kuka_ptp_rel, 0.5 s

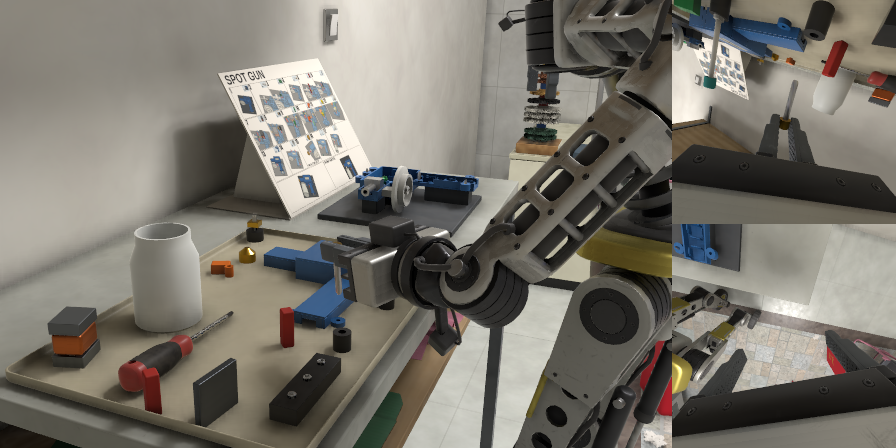R joints 109 78 -96 126 101 -98 4, 330 -309 221, 0 0 -100, 71 -71 0, 110. L joints 82 142 -135 100 23 62 -139, 148 525 129, 98 -17 -13, 16 98 -9, 14. Torso joints 467. Base. Camera -328 1050 391, 64 -70 -31, -74 -68 1

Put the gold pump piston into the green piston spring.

R: PTP_REL {A1 -0.07, A2 0.04, A3 -0.05, A4 0.13, A5 -0.10, A6 0.10, A7 0.07}
L: PTP_REL {A1 -21.08, A2 -6.55, A3 19.69, A4 12.92, A5 14.79, A6 -16.85, A7 32.43}
L: GRIP(10.0)
SET_torso({t1 0.9})
